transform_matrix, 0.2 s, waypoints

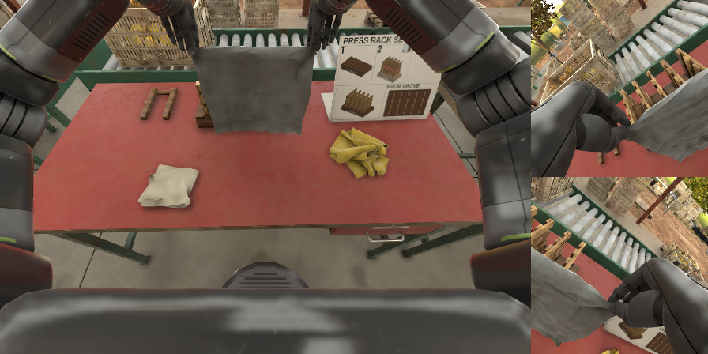R 613 -117 1157, 13 0 -99, 99 2 13, 0, tips 16 45 124, 22 54 127, 2 47 125, -12 47 122, -27 49 109. L 606 180 1157, 14 0 -99, -99 -2 -14, 0, tips 16 -42 124, 22 -54 126, 4 -48 124, -13 -47 122, -27 -49 109. Base. Head 0 57. Camera 70 0 1414, 52 0 -85, 0 -100 0
right matrix: -0.020 0.991 0.133 0.613 1.000 0.019 0.003 -0.117 0.000 0.133 -0.991 1.157; gripper: 0.000; thumb: 0.016 0.045 0.124; index: 0.022 0.054 0.127; middle: 0.002 0.047 0.125; ring: -0.012 0.047 0.122; little: -0.027 0.049 0.109
left matrix: 0.018 -0.991 0.135 0.606 -1.000 -0.017 0.003 0.180 -0.001 -0.135 -0.991 1.157; gripper: 0.000; thumb: 0.016 -0.042 0.124; index: 0.022 -0.054 0.126; middle: 0.004 -0.048 0.124; ring: -0.013 -0.047 0.122; little: -0.027 -0.049 0.109
base: 0.000 0.000 0.000
head: 0.001 1.002

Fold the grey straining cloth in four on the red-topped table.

right matrix: -0.019 0.993 0.119 0.591 1.000 0.019 0.002 -0.119 0.000 0.119 -0.993 1.140; thumb: 0.022 0.086 0.096; index: 0.019 0.027 0.112; middle: 0.006 0.036 0.118; little: -0.028 0.049 0.109
left matrix: 0.019 -0.993 0.118 0.583 -1.000 -0.019 0.003 0.179 -0.001 -0.118 -0.993 1.139; thumb: 0.022 -0.085 0.096; index: 0.019 -0.027 0.112; middle: 0.005 -0.037 0.118; little: -0.027 -0.050 0.109
head: 0.004 1.001
